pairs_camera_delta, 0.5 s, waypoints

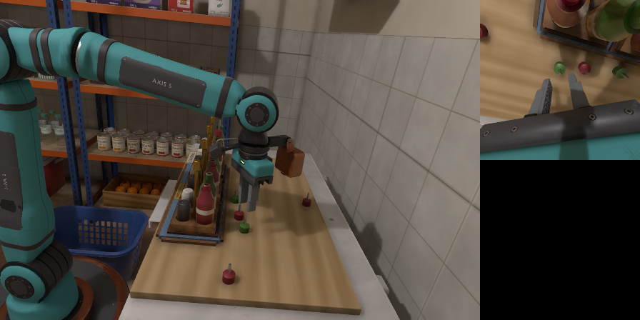R 17 99 718, -9 91 40, -46 -39 80, 28. Camera 472, 9 -91 -39

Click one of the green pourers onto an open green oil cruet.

position x=+0 y=+15 z=+7 rotation rx=+0.2 ry=-0.1 rz=+0.3
